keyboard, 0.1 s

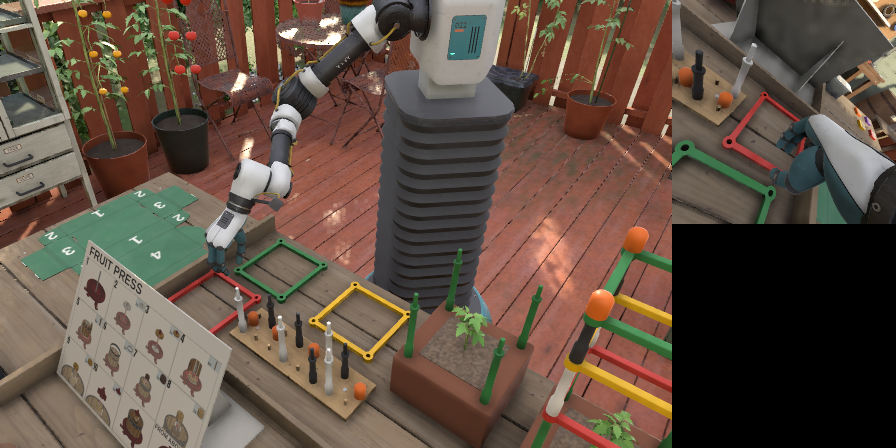R -251 798 916, 1 100 -1, -64 0 -77, 31, tips 15 24 125, 24 70 126, 6 70 125, -10 40 66, -21 39 60. Base. Camera 869, 0 59 81, 100 0 0

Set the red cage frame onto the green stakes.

> f1 x1
